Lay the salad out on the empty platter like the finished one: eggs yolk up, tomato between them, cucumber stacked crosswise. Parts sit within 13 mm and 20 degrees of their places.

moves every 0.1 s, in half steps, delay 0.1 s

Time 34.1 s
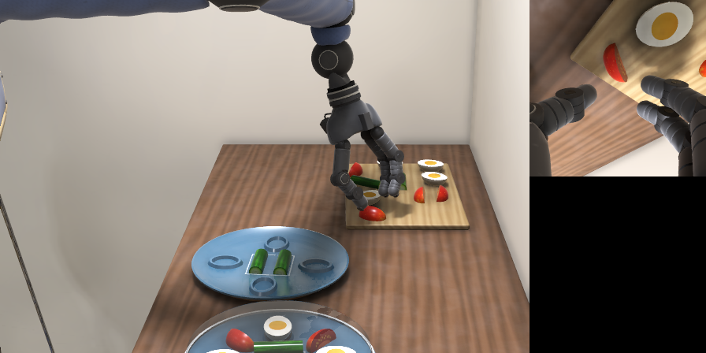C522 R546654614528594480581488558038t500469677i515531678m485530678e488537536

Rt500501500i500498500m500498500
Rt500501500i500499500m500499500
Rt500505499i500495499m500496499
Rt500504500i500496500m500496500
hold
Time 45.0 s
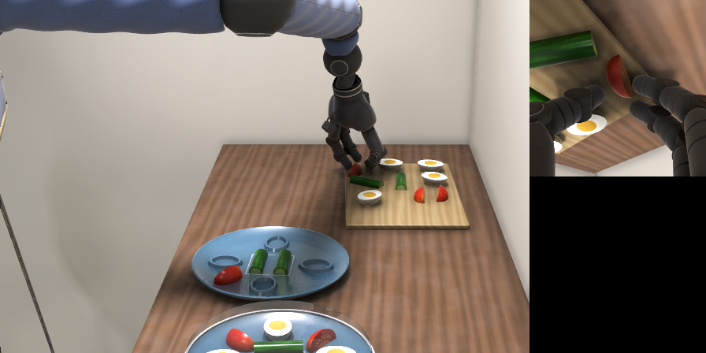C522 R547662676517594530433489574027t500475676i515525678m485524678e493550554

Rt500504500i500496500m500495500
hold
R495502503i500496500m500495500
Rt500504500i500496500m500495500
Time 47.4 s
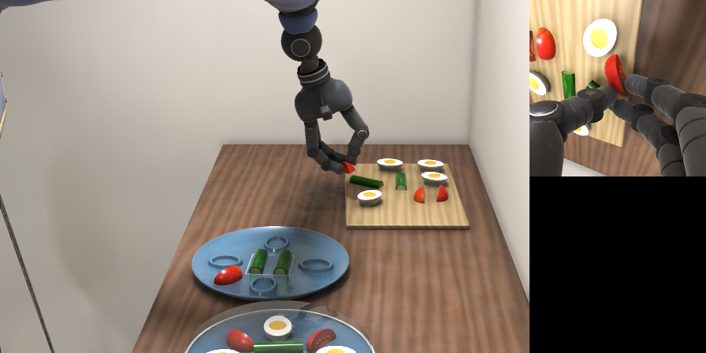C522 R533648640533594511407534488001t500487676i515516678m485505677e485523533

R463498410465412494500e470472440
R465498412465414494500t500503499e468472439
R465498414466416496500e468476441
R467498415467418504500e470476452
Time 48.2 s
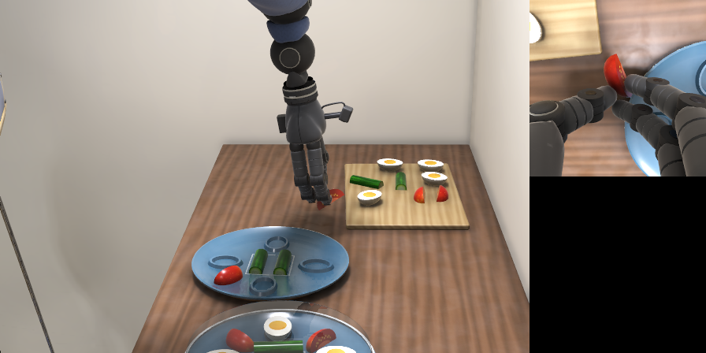C522 R519649600506600496490497401000t500487676i515516679m485504677e475510517

R476514420476446567500
R479522435487462550500e532508569
R484526456495476530500
R488518476498486512500
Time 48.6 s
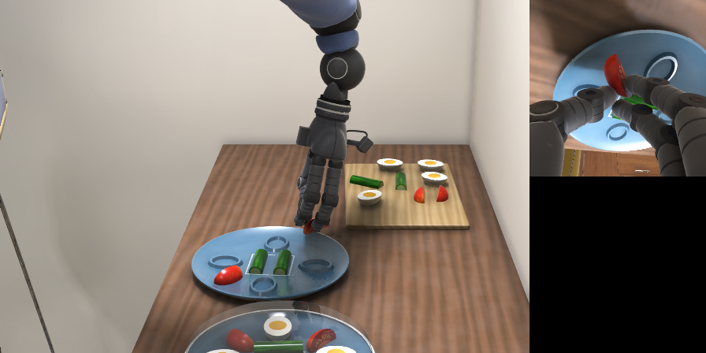C522 R514655585473595482524489404000t500487676i515516679m485504677e480510528

R493504493497496504500
R496498501t500502499
R497498504498500500500
hold
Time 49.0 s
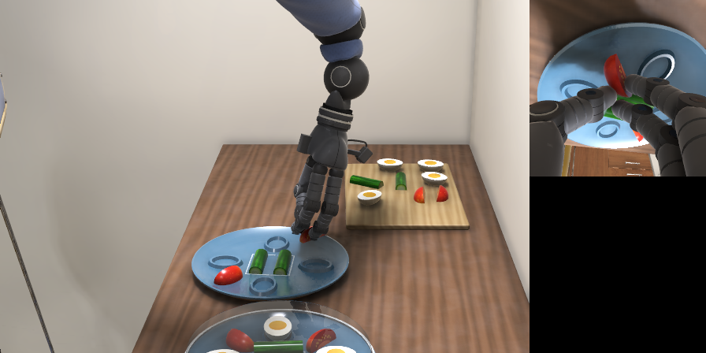C522 R513656584472594481526489404000t500487676i515516679m485504677e481511530

R493500505500498500500
R488504508500496500500
R491510506
R495514503
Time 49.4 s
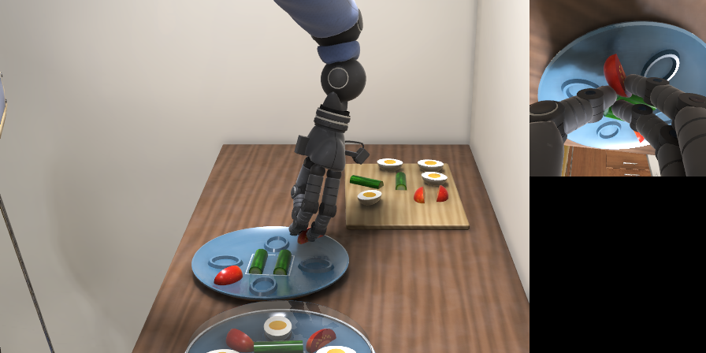C522 R512657585472594480528488405001t500487676i515516679m485504677e481512530

R498520502
R498524502
R498518502
R498512502e504528491
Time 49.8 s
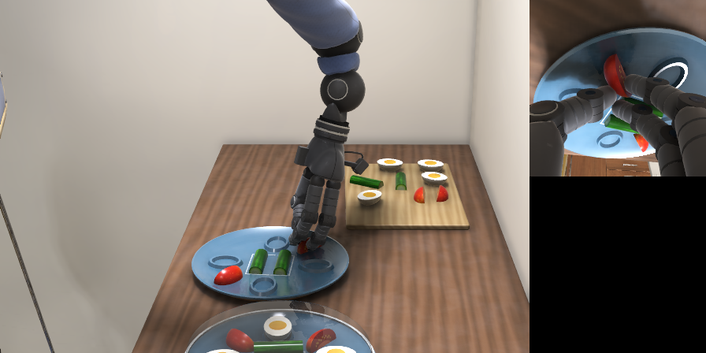C522 R512662585472594480528489405001t500487676i515516679m485504677e482515531

hold
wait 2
R498498502
hold
hold
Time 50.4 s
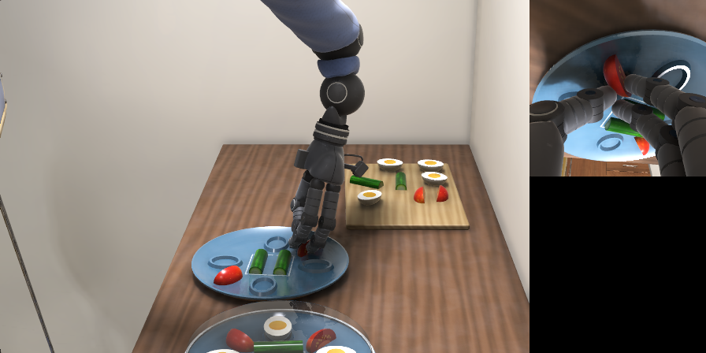C522 R512663585472594480528488405000t500487676i515516679m485504677e482517530

hold
Rt500501500i500497499
Ri500499500
R498500502t500499500i500501500m500501500
Rt500497500i500503500m500503500
Rt500496500i500504500m500504500
Rt500493500i500506500m500508500
Rt500490500i500509500m500514501
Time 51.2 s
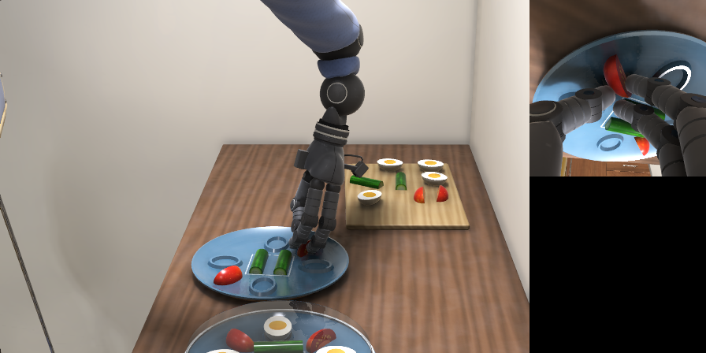C522 R512663585472594480528488405005t500484676i515518678m485507677e482517530

Rt500493500i500509500
Rt500497501i500508500
R498498502t500499501i500501500
R498492502t500499501i500496500
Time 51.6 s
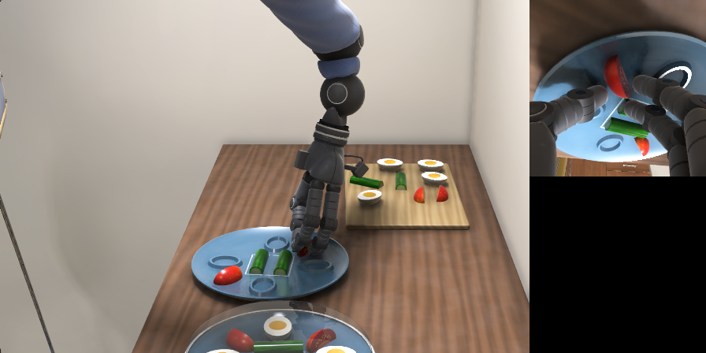C522 R512663585472594480528489405022t500478676i515527678m485520678e482517530

R498474502t500498501i500494500m500501500
R503454509503498492500t500499500
R513444529514492470500
R524448549521486449500t500501500
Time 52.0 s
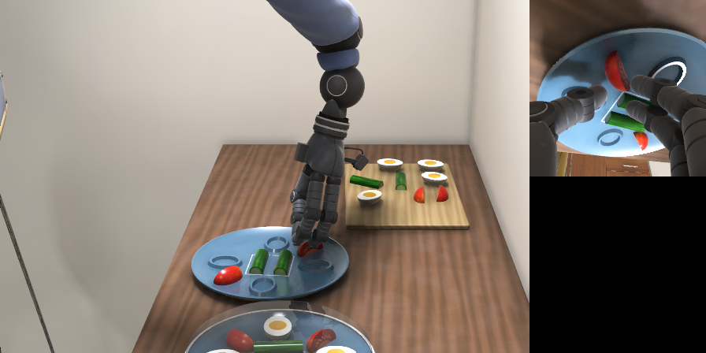C522 R513657586477596482529489405021t500477677i515522678m485521678e478512524

R533464563525480438500
R543480575528474436500
R555488589518470455500e499540473
R564494597508468477500
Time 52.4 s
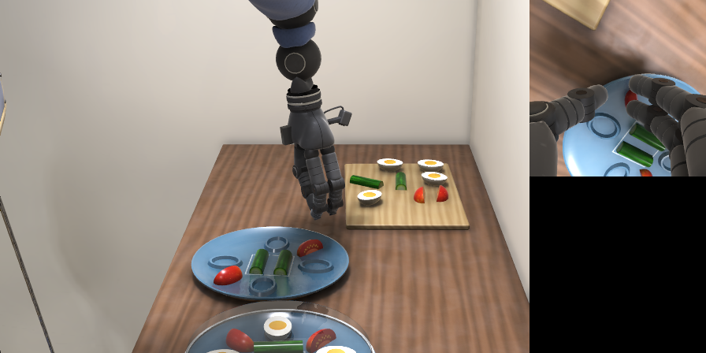C522 R523650601521598500541491409020t500478677i515521678m485521678e474513513

R569500602504468489500
R567502600504468491500e533538551
R562504595508472491500e528556534
R556510581509478494500e523550529
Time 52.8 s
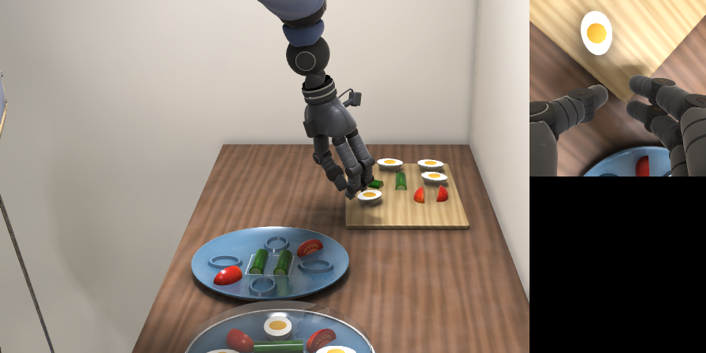C522 R538651623528596509560490421020t500478677i515521678m485521678e481520525

R540516558507484495500
R523520539505492495500
R511510520
hold
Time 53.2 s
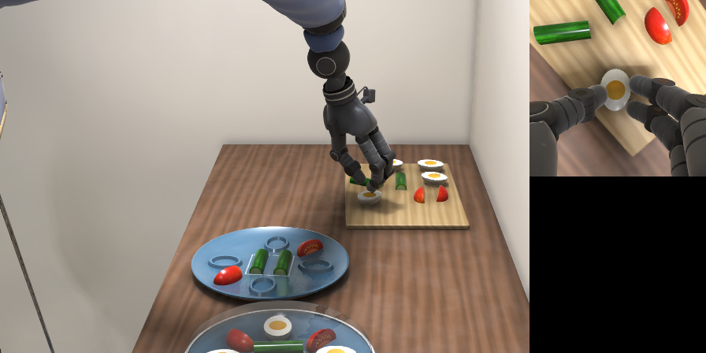C522 R546654634530594516567491426020t500478677i515521678m485521678e484525530

hold
hold
R498502502t500495500i500505500m500505500
R498504502t500487500i500513500m500513500
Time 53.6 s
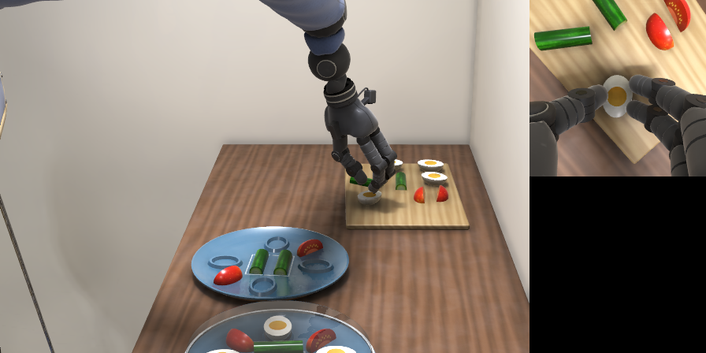C522 R546654634530594516567491426020t500478677i515521678m485521678e484525530

R498506502
R498510502t500491500
R496518501
R496522499
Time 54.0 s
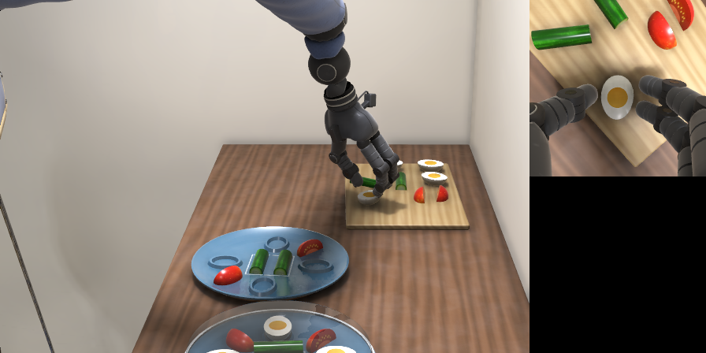C522 R546657634530594516567491426045t500465677i515533678m485533678e485527530

R498518502
R498512502
R498504502
hold
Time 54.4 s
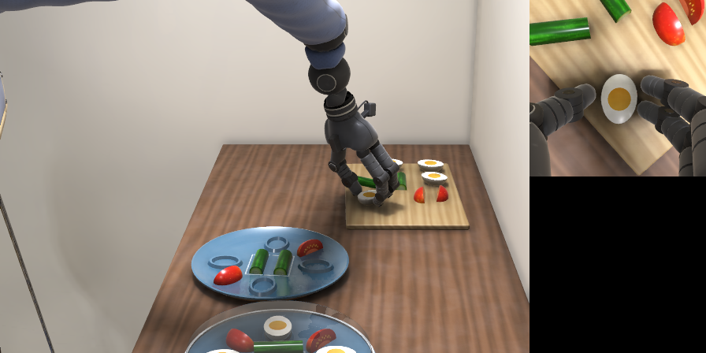C522 R546661634530594516567491426047t500464677i515534678m485534678e485529530

hold
Rt500505500i500495500m500495500
hold
Rt500505500m500495500
Rt500505500i500495500m500495500
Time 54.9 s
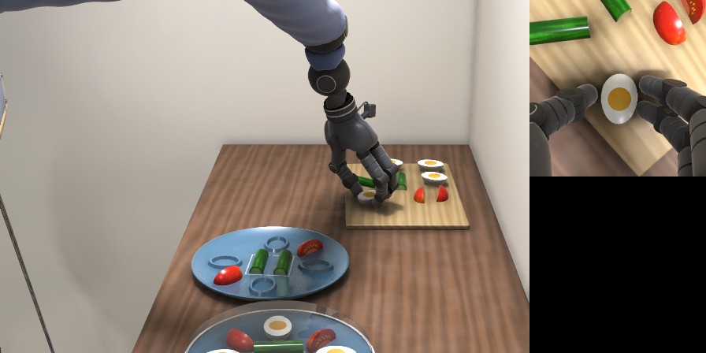C522 R546661634530594516567491426039t500468677i515530678m485530678e485529530

Rt500505500i500496500m500495500
Rt500501500i500496500m500499500
Ri500496500
Ri500496500
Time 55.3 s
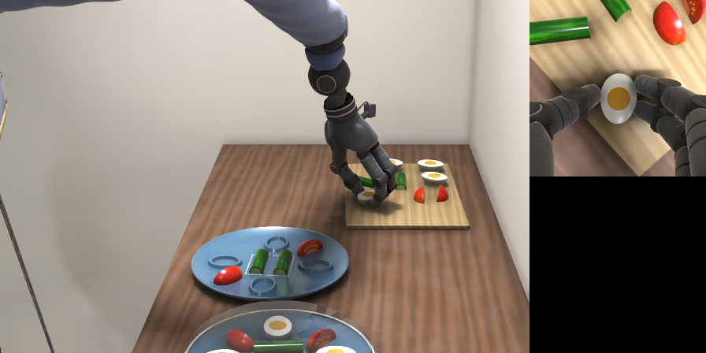C522 R546661634530594516567491426034t500471677i515526678m485529679e485529530

Ri500495500
Rt500503499i500499500m500498499
Rt500505498m500497499
hold
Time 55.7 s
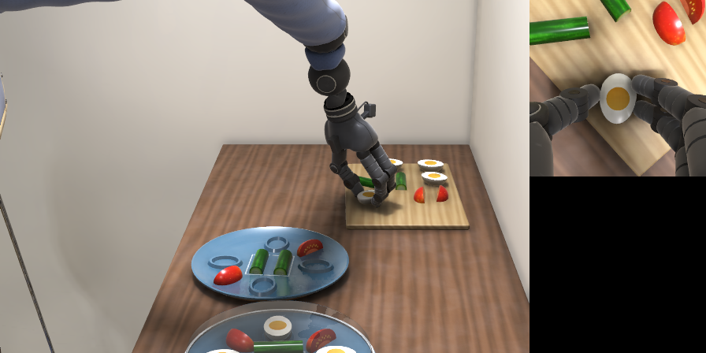C522 R546661634530594516567491426033t500470677i515524678m485528678e485529530

R498484502t500504499i500498499m500497499
R496462501
R476446486500506500500m500496499
R441446457498516502500e477468457
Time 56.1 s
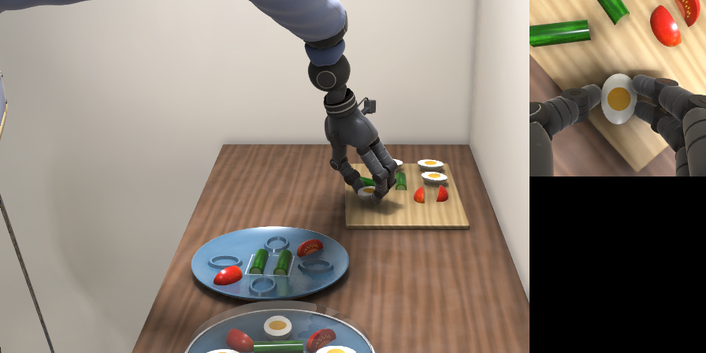C522 R546656634531594516566491426032t500471676i515524678m485529678e483525528

R414454434498526502500e471466448
R400472421497534504500
R397486416499538504500
R397494416505542505500
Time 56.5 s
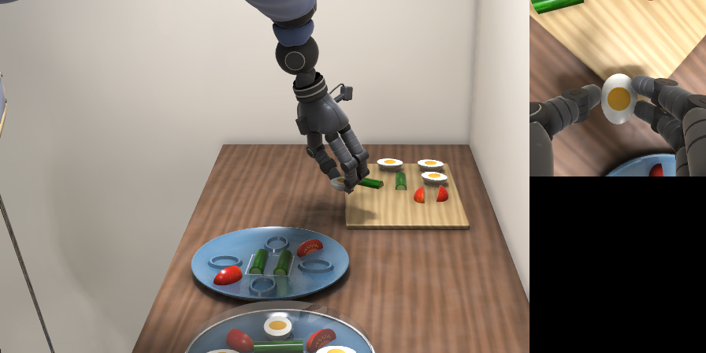C522 R527648618532594509549491413032t500471676i515523678m485529678e476520514

R395498416509546508500e454508418
R393500416509546508500e451506422
R393500416505546505500e454508431
R395502418499544504500e464506451
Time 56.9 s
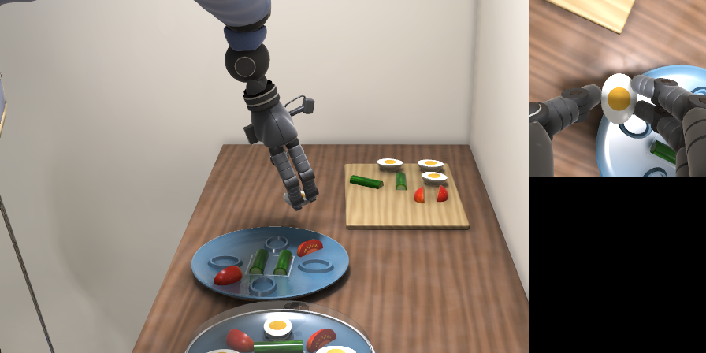C522 R505648599531595505518499402032t500471676i515523678m485529678e465521496

R397508420492542501500e481500472
R400516423486536499500
R418522436486528497500
R445530457490518498500e512514512
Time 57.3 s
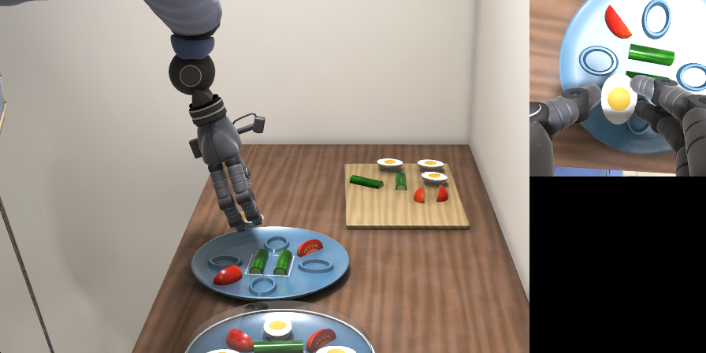C522 R483651581531595491489494401032t500471676i515523678m485529678e463522493

R468526476
R485512491
R492500499498502502500
hold
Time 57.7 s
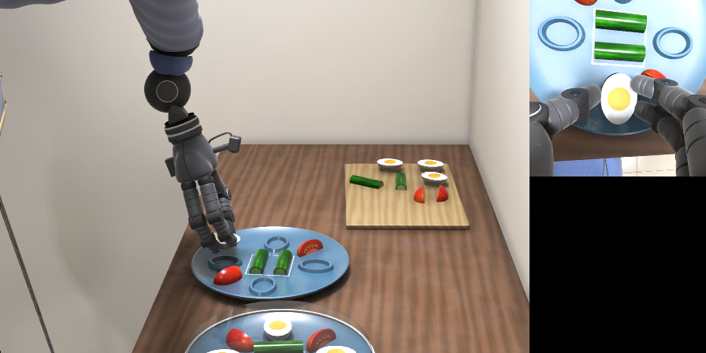C522 R478655576531594487484492402032t500471676i515523678m485529678e464523495

hold
R498508500
R498518498
R498524498
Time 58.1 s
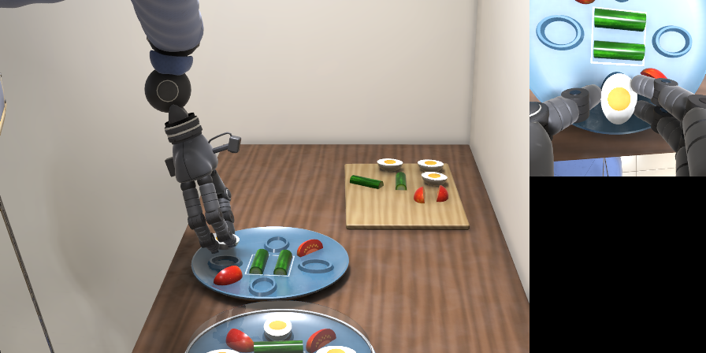C522 R478657576531594486483491402032t500471676i515523678m485529678e465525495

R498526502
R497520504
R497512504
R498504502
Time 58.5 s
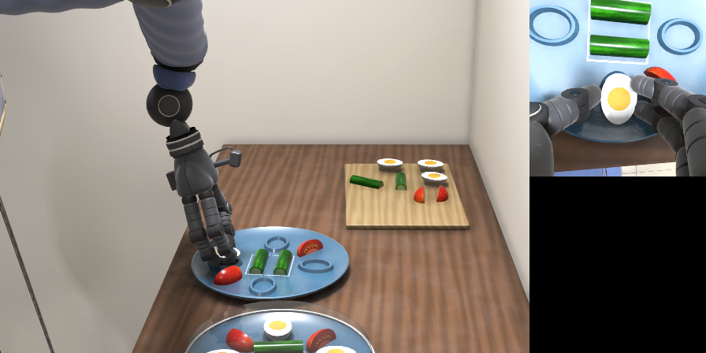C522 R478662576531594486483491402032t500471676i515523678m485529678e466528496

hold
hold
Rt500502500m500497500
Rt500501500m500499500
Rt500499500i500501500m500501500
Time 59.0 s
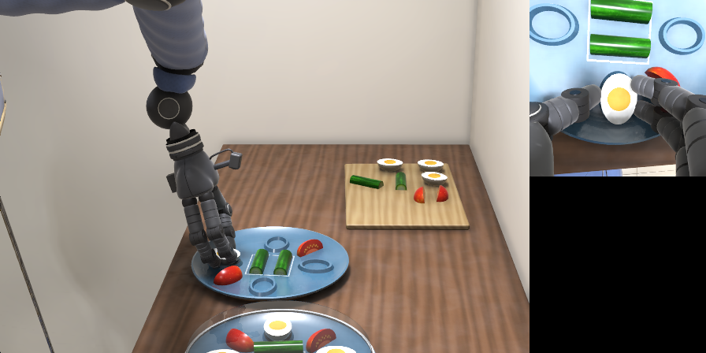C522 R478662576531594486483491402032t500471677i515523677m485529678e466528496

Rt500498500i500503500m500502500
Rt500496500i500504500m500504500
Rt500495500i500505500m500505500
Rt500494500i500508500
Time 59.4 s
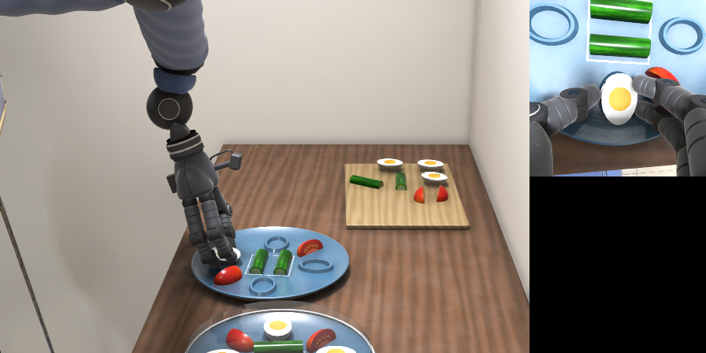C522 R478663576531594486483491402037t500469676i515526677m485531678e466529495

Rt500494500m500502500
hold
Rt500497500
R498494502i500501500
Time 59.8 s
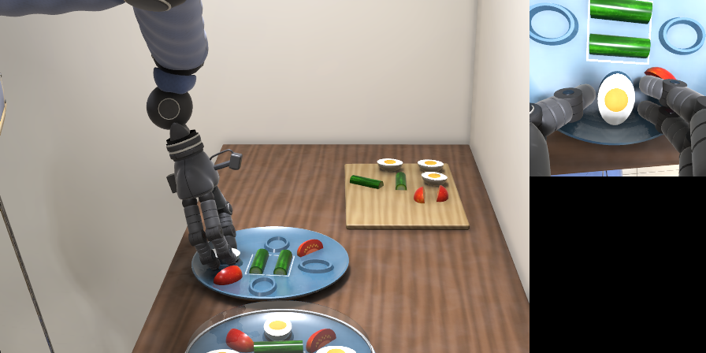C522 R478663576531594486483491402047t500463676i515533678m485534678e466529495

R498474502e490484490
R503452507502504498500t500501500e485468491
R528440527509522497500t500502500
R557442547519540495500
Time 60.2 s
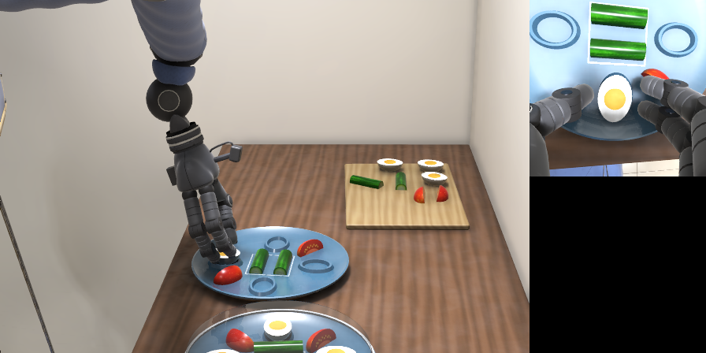C522 R479656577531594487480493402048t500463676i515533678m485534678e465522496

R582454564529558495500
R591472569540570495500e497502495
R593482570543578496500e500510498
R586486564543580496500
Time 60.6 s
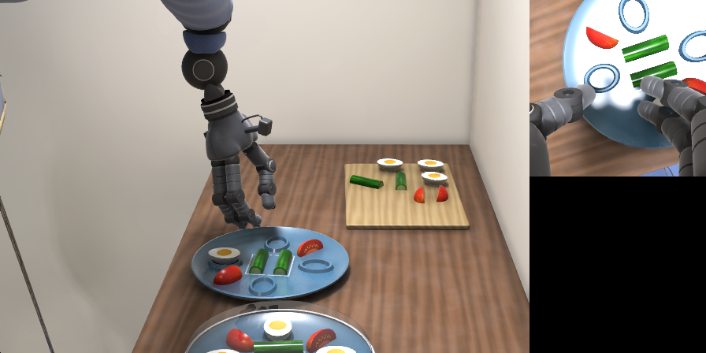C522 R497648591530595496437516424047t500464676i515533678m485534678e466520498

R580490561541582497500
R576494561537586499500e521522520
R574496560535588500500e528518536
R574496560533588500500e530524538
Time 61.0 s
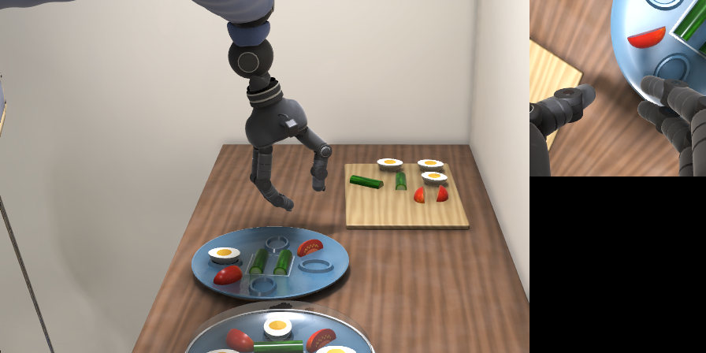C522 R516646605530595504406531484047t500464676i515533678m485534678e471524504

R573498558532586502500e529528540
R571498556532588502500e529526542
R571498556532588502500e529528544
R571498558532586502500e528532546
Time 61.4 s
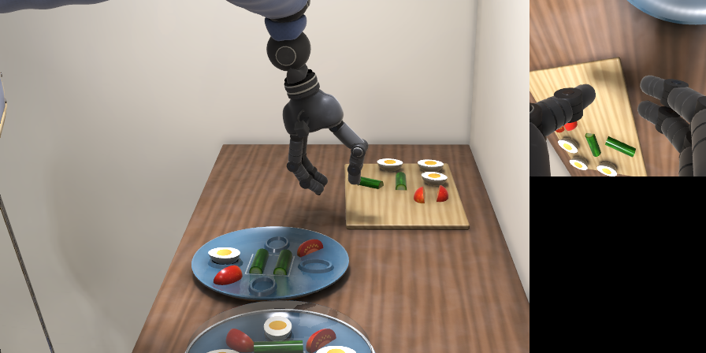C522 R532646617532595506418524553047t500464676i515533678m485534678e478529515

R573498558532588502500e528536548
R574498560532588504500e530536558
R578500563528588503500e534536573
R583500568524590502500e538536594
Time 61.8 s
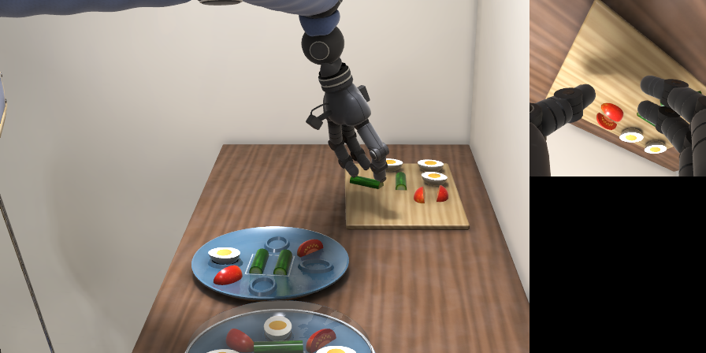C522 R550646630533594507470503595047t500464676i515533678m485534678e486535530

R590502575518588499500e541528623
R594506578513586498500
R592510576509576497500
R585516568507562495500
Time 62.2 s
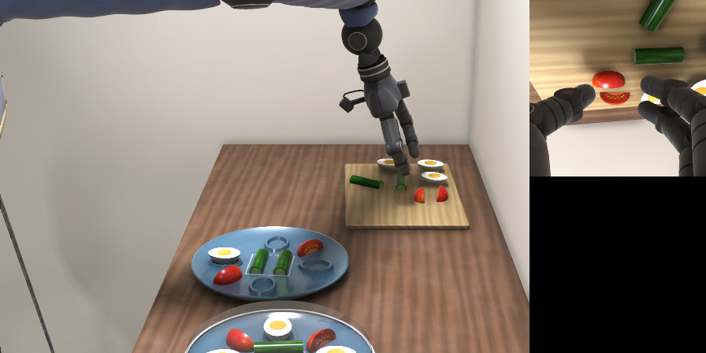C522 R570648646532595498535490593047t500464676i515533678m485534678e493542559

R562522550505542495500
R535524531503522494500
R516512513501510494500
hold
